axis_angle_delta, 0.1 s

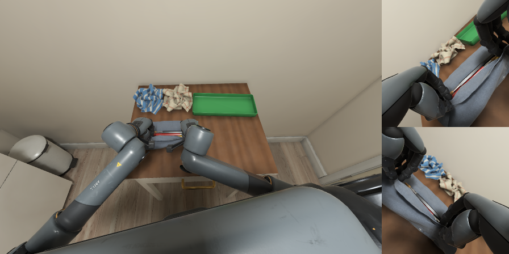R 442 -72 866, 7 0 -100, 100 -2 7, 0, tips 17 41 122, 24 57 124, 6 57 124, -13 53 121. L 485 84 865, 5 -1 -100, -94 35 -5, 0, tips 17 -41 122, 24 -56 125, 6 -54 123, -13 -50 121. Base. Head -13 56. Camera 119 -15 1438, 54 -12 -83, -22 -98 0

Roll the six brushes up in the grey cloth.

right position: -1.4 0.2 0.1; rotation: -0.22 -0.95 0.24 2.1; thumb: 0.0 0.1 0.0; index: 0.0 -0.1 0.0; middle: 0.0 0.0 0.0; ring: 0.0 0.0 0.0
left position: -1.7 0.3 0.4; rotation: -0.41 -0.80 -0.44 2.3; gripper: 0.0; thumb: 0.2 -0.9 -0.3; index: -0.1 0.8 -0.3; middle: 0.0 0.0 -0.1; ring: 0.0 0.0 0.0
base: 0.0 0.0 0.0
